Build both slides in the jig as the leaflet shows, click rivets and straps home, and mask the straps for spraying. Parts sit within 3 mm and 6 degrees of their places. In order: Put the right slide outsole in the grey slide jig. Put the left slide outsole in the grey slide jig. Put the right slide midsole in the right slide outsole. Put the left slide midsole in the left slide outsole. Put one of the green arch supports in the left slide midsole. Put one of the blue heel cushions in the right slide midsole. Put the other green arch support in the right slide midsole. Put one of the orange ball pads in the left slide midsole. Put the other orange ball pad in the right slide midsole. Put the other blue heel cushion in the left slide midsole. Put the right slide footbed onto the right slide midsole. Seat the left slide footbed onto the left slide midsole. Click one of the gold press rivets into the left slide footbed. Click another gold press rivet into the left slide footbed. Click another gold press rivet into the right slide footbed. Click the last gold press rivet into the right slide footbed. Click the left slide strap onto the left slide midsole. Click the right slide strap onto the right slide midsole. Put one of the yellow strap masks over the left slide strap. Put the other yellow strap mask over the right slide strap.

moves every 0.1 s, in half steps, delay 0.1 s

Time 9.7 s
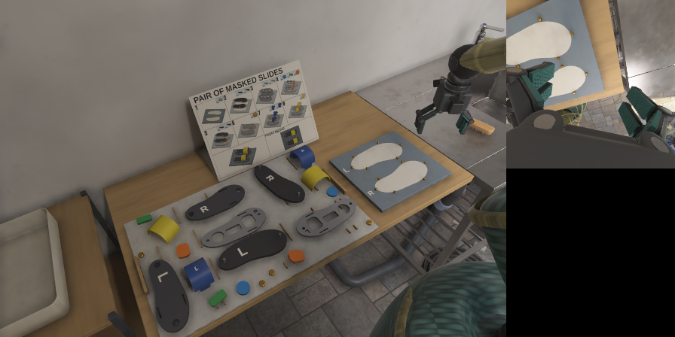C545 R635675457500600500599500490112e651553356

hold
R500496500
R500486500e500486500
R500472500e500472500
R498460500e500460500
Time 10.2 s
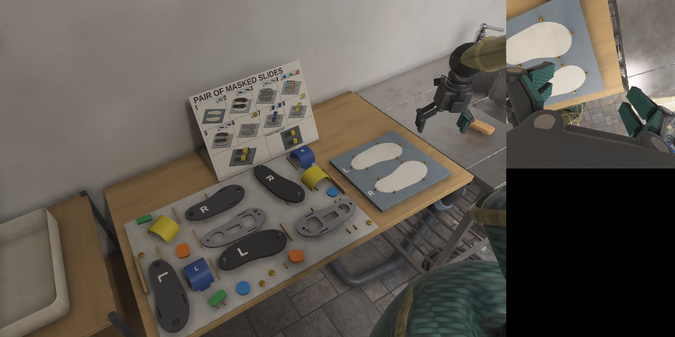C545 R635671457500600500599500490112e651550356

R498452500e500456498
R500444500e501454494
R500454500e500458498
R500462500e500460502
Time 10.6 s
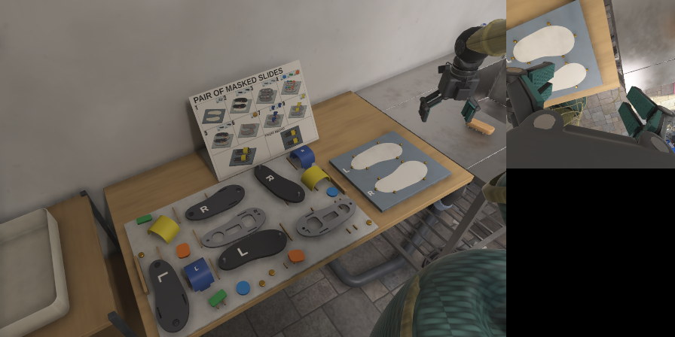C545 R635661457500600500599500490112e651540355

R500460500e500458500
R500458500e500458500
R498456498e500458498
R498460498e500460500
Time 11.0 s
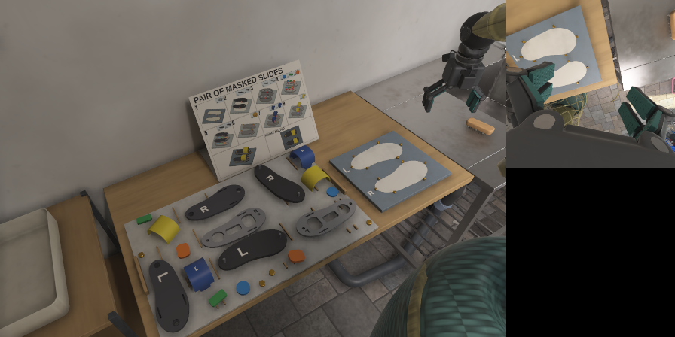C545 R635653457500600500599500490112e651534355

R500460500e500460500
R500462500e500460502
R500458500e500458500
R500458500e500458500
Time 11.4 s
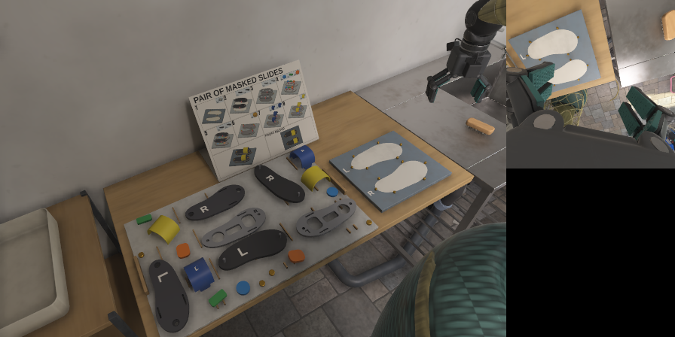C545 R635643457500600500599500490112e651522355

R500462500e500460502
R498474500e499464506
R498488500e499478506
hold
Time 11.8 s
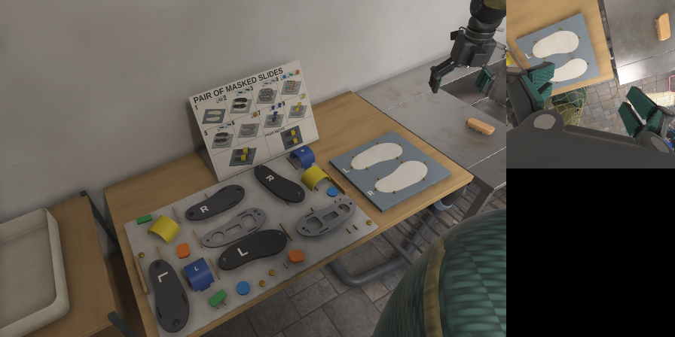C545 R635637457500600500599500490112e651516356

R500498500
hold
hold
R500472500
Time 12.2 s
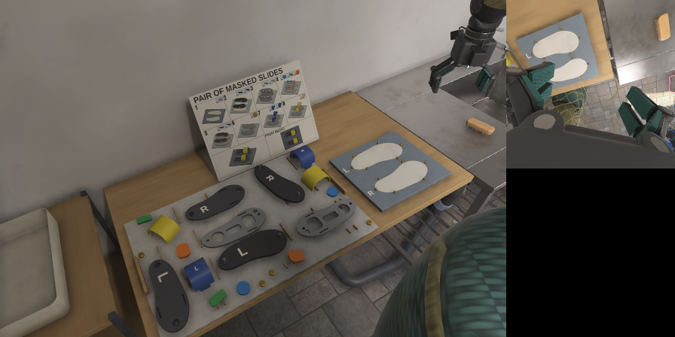C545 R635637457500600500599500490112e651515356

R500450500
R498444498
R498458498
R500476502
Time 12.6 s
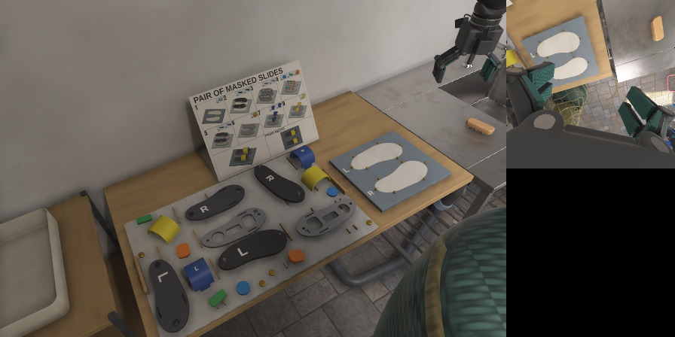C545 R635627457500600500599500490112e651513352

hold
hold
hold
hold
B499500504
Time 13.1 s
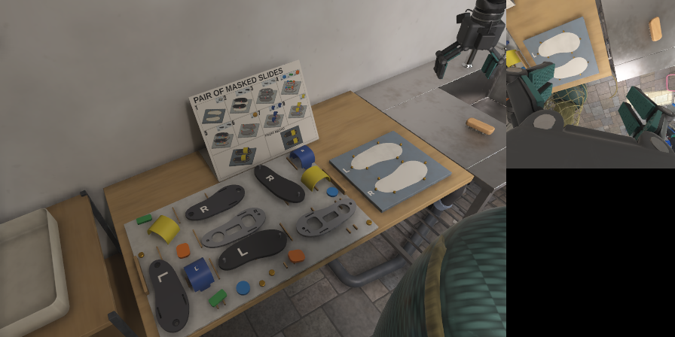C545 R635626457500600500599500490112e651513351

B497500511
B495500520
R496498497 B493500528
R496498499 B491500536
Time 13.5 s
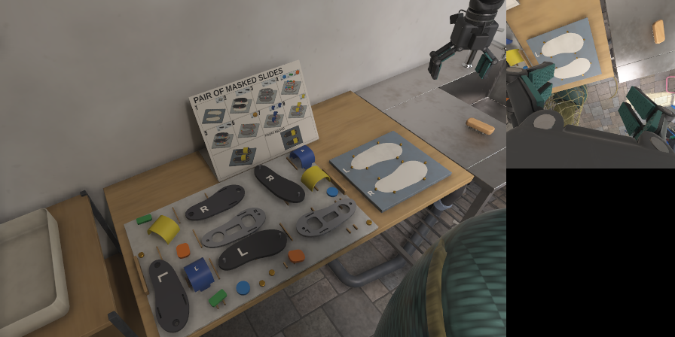C545 R629626458500600500600500493112e649513352

R496500499 B489500543
B488499550
B486499557
R496498499 B484499563
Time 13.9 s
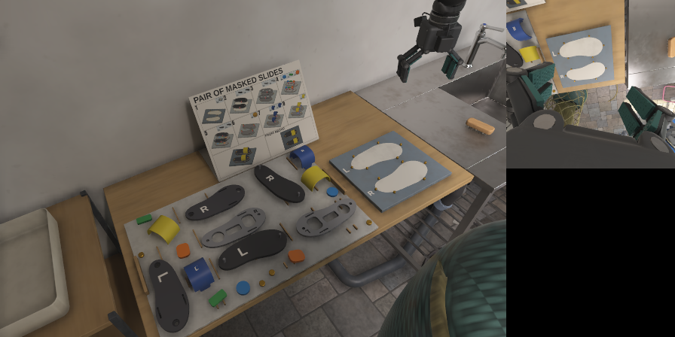C545 R606627457500600500600500505112e638513355

B483499567
B482499573
R498500500 B481499576
B480498579
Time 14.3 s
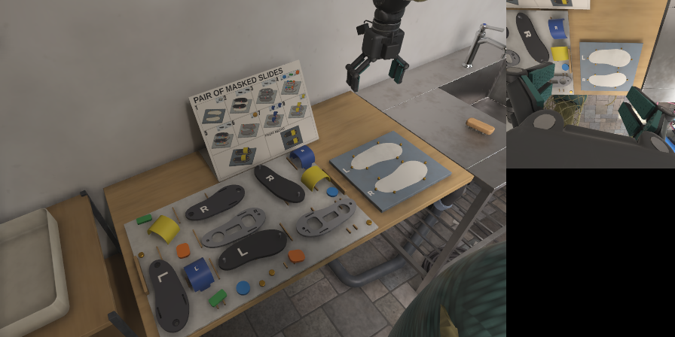C545 R569626451500600500597500525112e622513357

B480498581
B479498582
B479498582
B479498583
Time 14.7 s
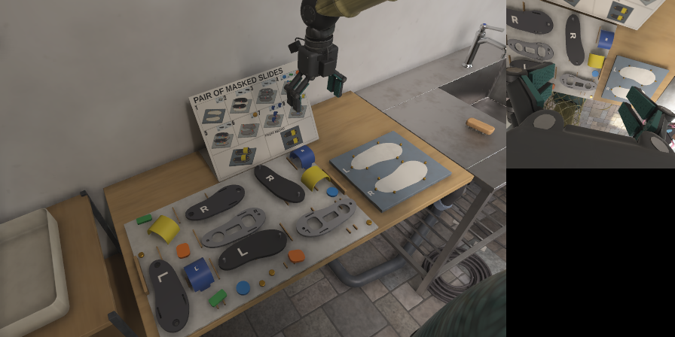C545 R522627430500600500586500550112e596513354

B480498582
B480498579
B480498576
B482498572
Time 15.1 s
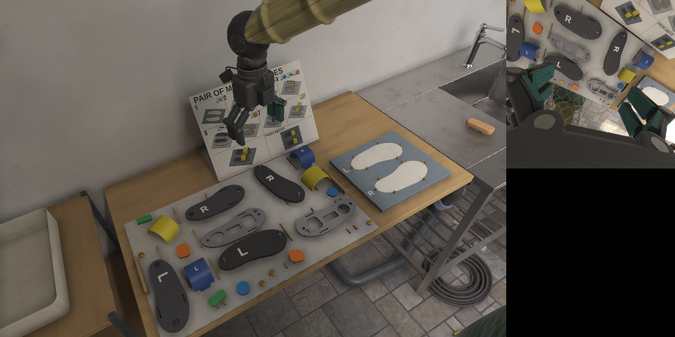C545 R487627402500600500571500570112e577513346

B483498569
B484499564
B485499559
R504498501 B487499553
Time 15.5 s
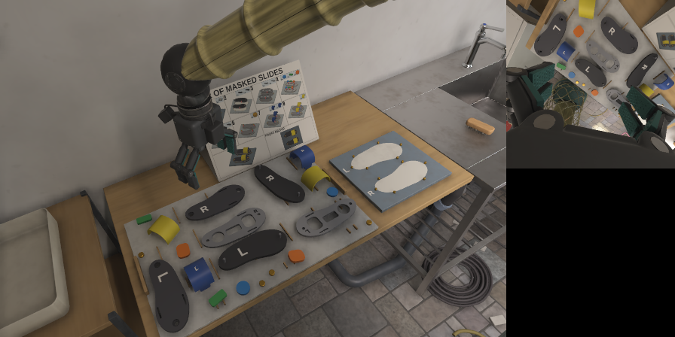C545 R464627372500600500556500583112e564513336

B488499547
B490499539
R500500502 B493499531
B495499524
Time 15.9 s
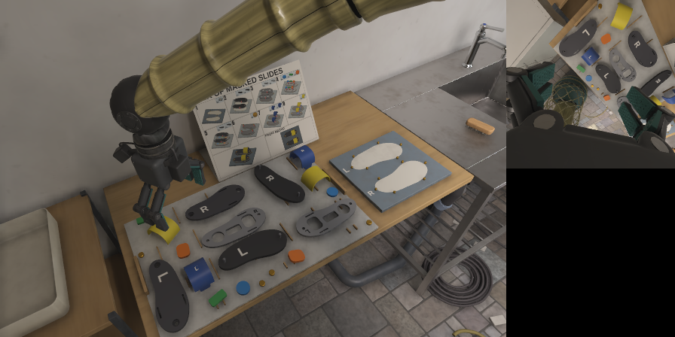C545 R454626353500600500545500589112e558513330

B496499516
R502500502 B498499508
hold
R502500502
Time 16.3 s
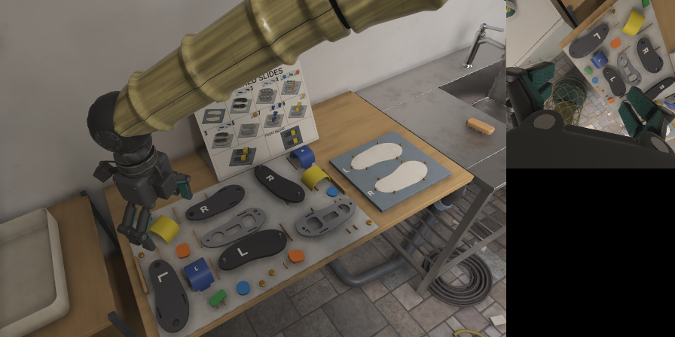C545 R450626345500600500541500591112e556513327

hold
hold
hold
hold
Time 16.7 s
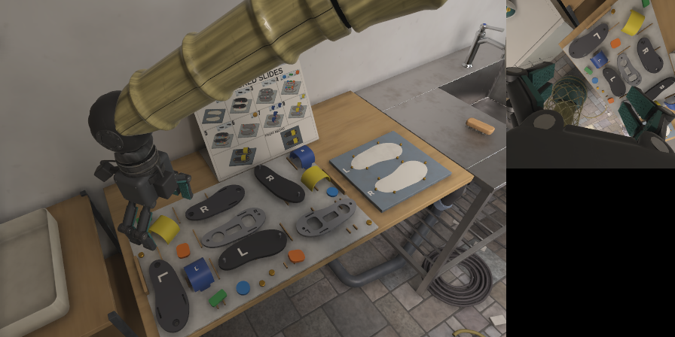C545 R450626345500600500541500591112e556513327

hold
R510510516500500500477
R523524536
R535540562500502500500
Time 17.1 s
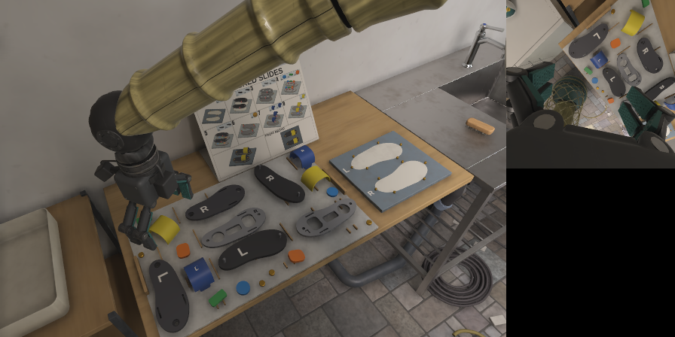C545 R451627346500600500541500591110e556513328

R546552580500506502500
R551558589498508502500
R555558591498510502500
R555558593499512504500
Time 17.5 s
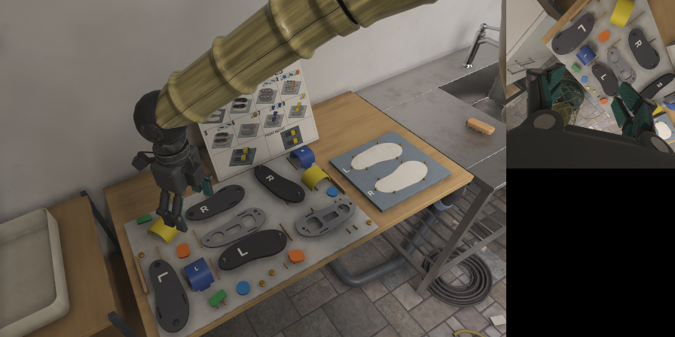C545 R460638362499600499544501590089e559514338

R557560594499512504500
R555560591500512502500
R555562593500512502500e518524566
R553560593500512502500
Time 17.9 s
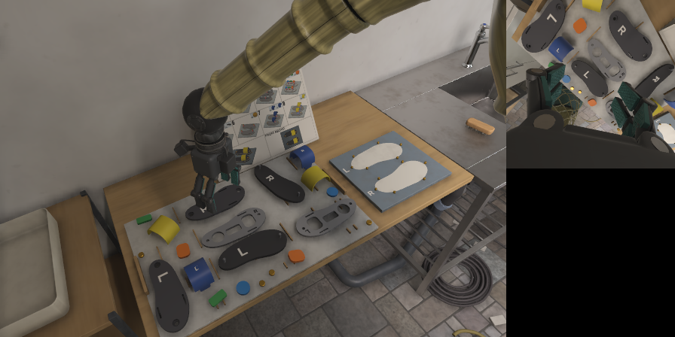C545 R472651382497600497552504585089e563518351

R557560594498512502500
R557560592497512504500
R555558591499512504500
R555560593500512502500
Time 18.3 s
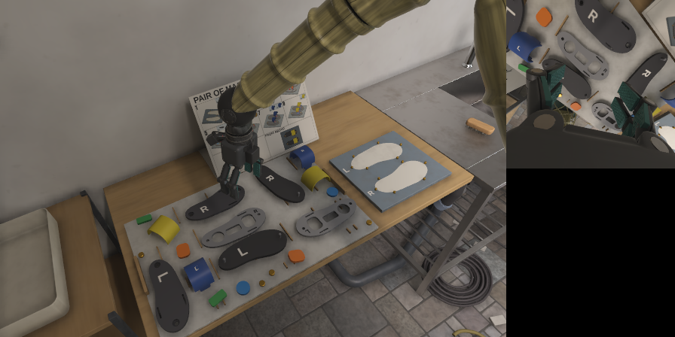C545 R485666405494600495560507580089e569527370

R553560591500512502500
R553560593500512502500
R553558591498510502500
R550558584500508502500
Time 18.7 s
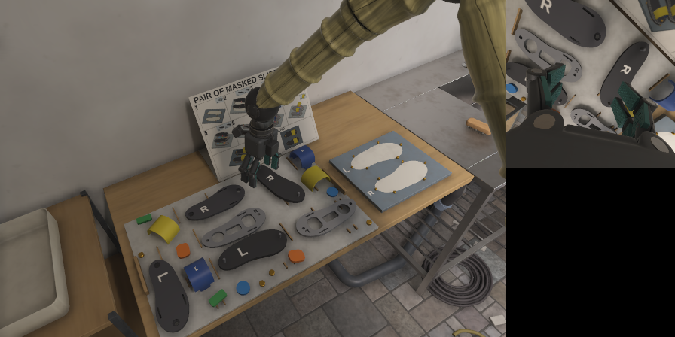C545 R496677422493600495566509575089e572534381

R542556571e520546554
R525550546502502500500
R511544522
R503530507
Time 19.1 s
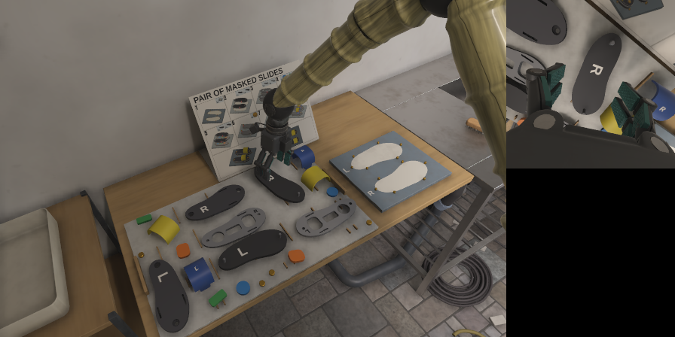C545 R505690438491599494569510572089e576544393

R500518498
R499510496
R499508496
R498506498
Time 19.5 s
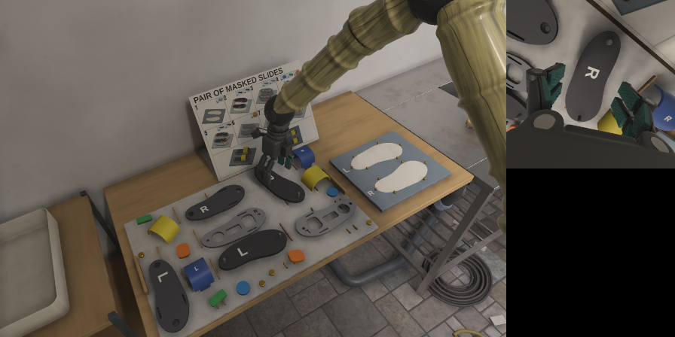C545 R505695439491599495569510572089e574547395

hold
R500500498
hold
hold
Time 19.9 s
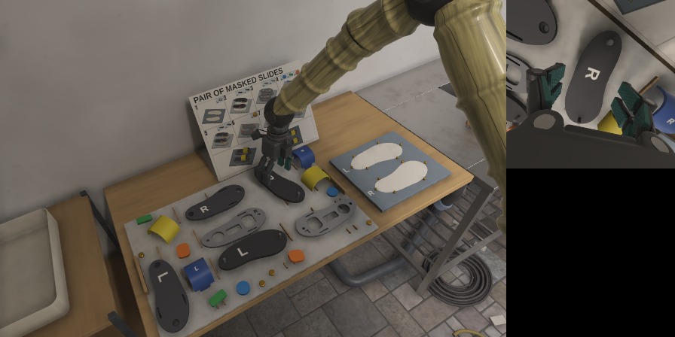C545 R505696439492600495569510572089e574547395

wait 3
R500498498
hold
hold
R499516496502500498500
R495532493507500495500
R495536495
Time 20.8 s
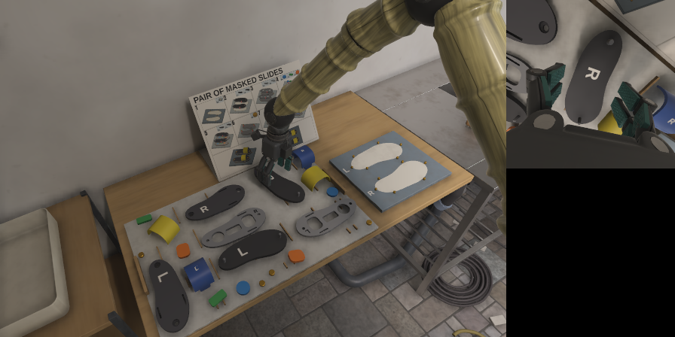C545 R505698438492600496569508572089e570548394

R496528497
R500516500
R502506498500500500467
R498500498
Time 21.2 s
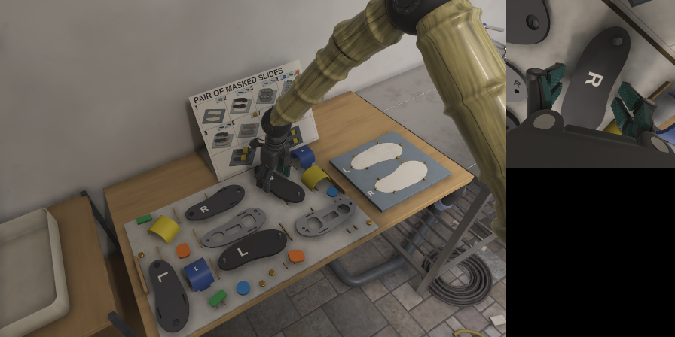C545 R504704438494600498569506572089e567551394

hold
hold
hold
R500502498
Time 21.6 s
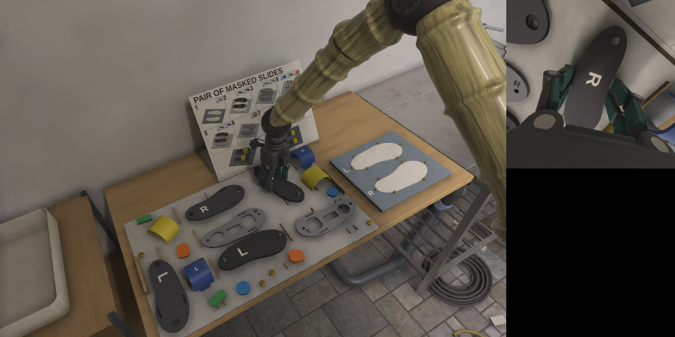C545 R504703438494600498569506572062e567550394

R500494500
R500474498
R506452499
R525440498
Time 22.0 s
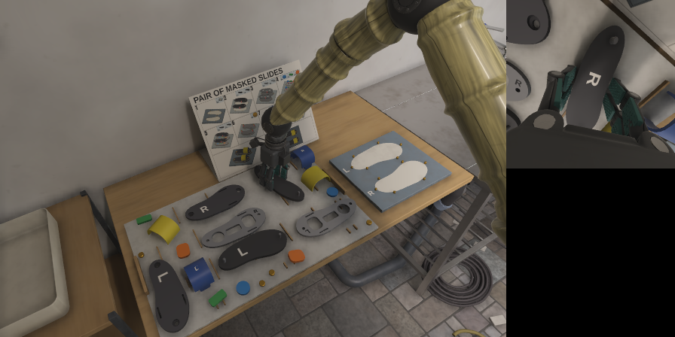C545 R504700438494600498569506572058e569547393

R549440497502494500500
R583456497502480500500
R612474497502468498500
R626490497502456498500e614480511
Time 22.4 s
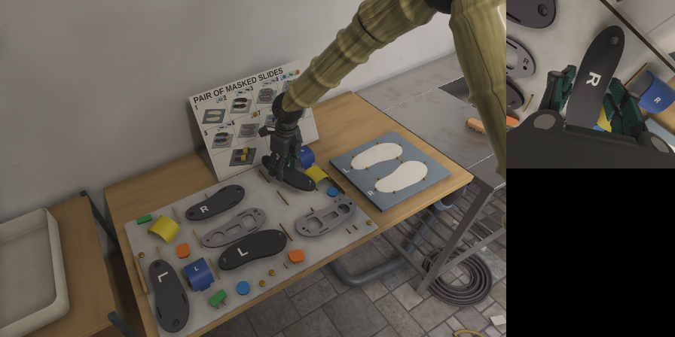C545 R515690437494600499564505577058e580540390

R630498496505446497500e620488512
R630502496505440497500e618494508
R628500495505440497500e615496501
R628502495505440497500e593488490
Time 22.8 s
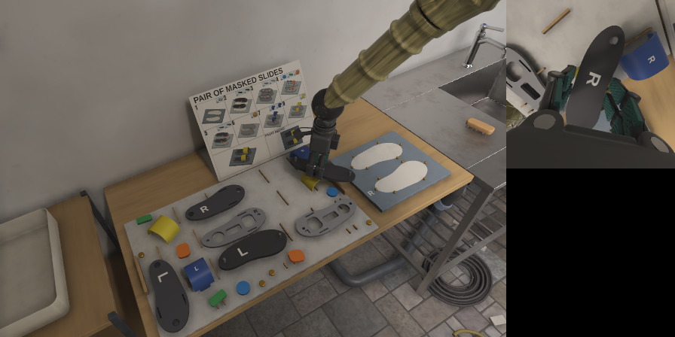C545 R542689437495600499531502595059e605537392

R630502496505440497500e557476474
R630500496505440495500e534468465
R626498495505442495500e529470466
R624498497503446494500e513470466
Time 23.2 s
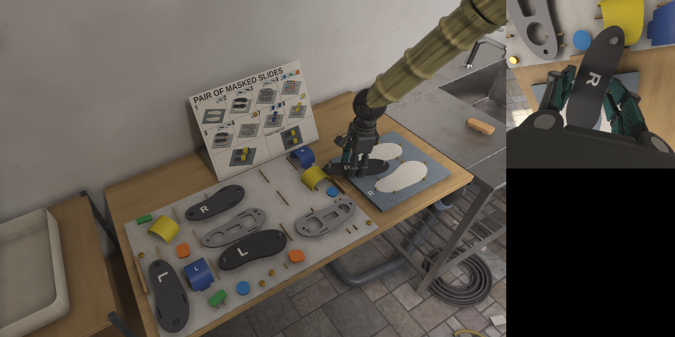C545 R570690436496600501487499599059e622532388

R618500498503452494500e493472469
R608504498503462496500e486478476
R599506499503474496500e486486484
R577514500501484496500e484498500
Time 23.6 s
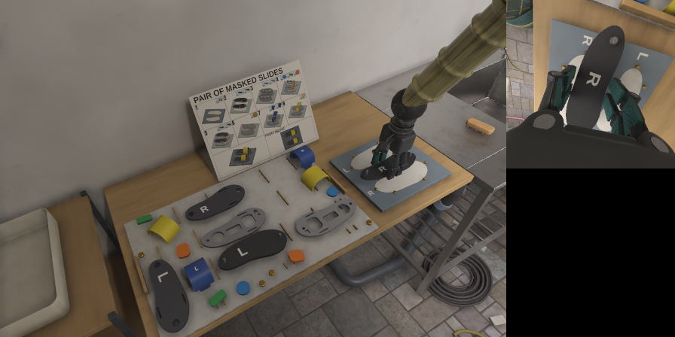C545 R595690435497600502453497588059e624527382

R547528499500494498500e479510515
R520528499e479514519
R506520499500500498500
R500508500
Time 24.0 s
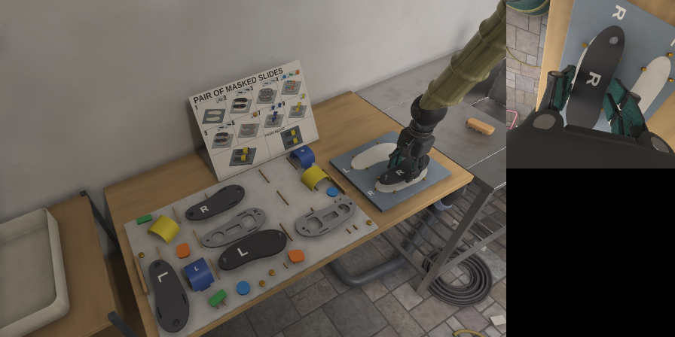C545 R607695435498600502447498585059e622529384

R500506498
R500506498
R498504500
R498502500
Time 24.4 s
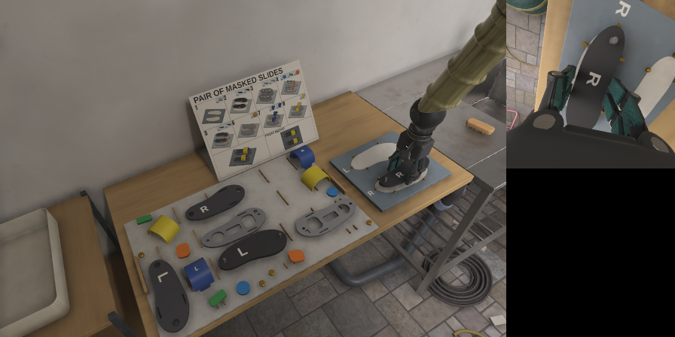C545 R607697435499600502446498584058e621530385

R500500498
R500500498
hold
hold
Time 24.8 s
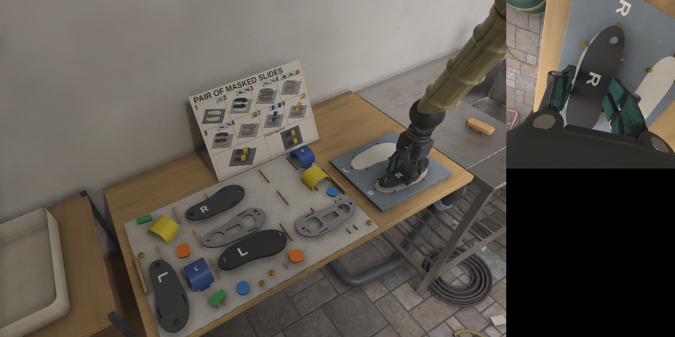C545 R607698435499600502446498584058e621530386

hold
hold
R500504498
R498512498
